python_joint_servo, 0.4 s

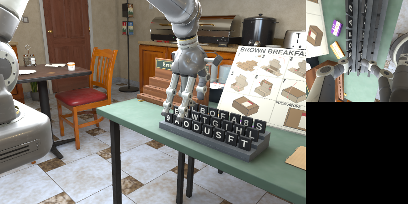R joints -28 31 -60 113 39 50 110, 599 -172 121, 32 -2 -95, -95 6 -32, 23, tips 0 -24 176, 30 122 160, 0 22 178, -30 120 161. Torso joints 654. Base. Camera -73 -571 340, 72 63 -29, 66 -75 1
arm.servo_j([-0.495, 0.537, -1.045, 1.975, 0.675, 0.872, 1.918])
arm.gripper.move(0.023)
arm.move_thumb(0.000, -0.024, 0.176)
arm.move_index(0.030, 0.122, 0.160)
arm.move_middle(0.000, 0.022, 0.178)
arm.move_ring(-0.030, 0.120, 0.161)
torso.move(0.654)
base.move(0.000, 0.000, 0.000)

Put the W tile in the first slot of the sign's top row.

arm.servo_j([-0.471, 0.569, -0.995, 1.992, 0.753, 0.824, 1.888])
arm.move_index(0.030, 0.126, 0.155)
arm.move_middle(0.000, 0.021, 0.178)
arm.move_ring(-0.030, 0.125, 0.156)
